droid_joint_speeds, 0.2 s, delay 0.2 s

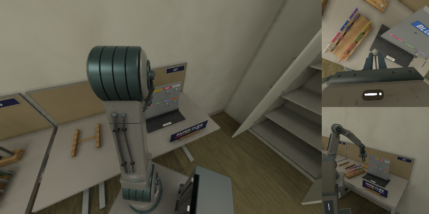R joints 74 7 6 123 12 35 -65, 247 -392 280, 22 -19 -96, -23 -96 14, 14. Torso joints 610. Base. Head -69 43. Camera -47 73 787, 26 -69 -68, -94 -35 0

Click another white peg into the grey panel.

[0.55, 0.38, 0.02, -0.02, 1.10, -0.05, -0.93, 0.95, 0.000, 0.000, 0.000, 0.00, 0.00, 0.00]
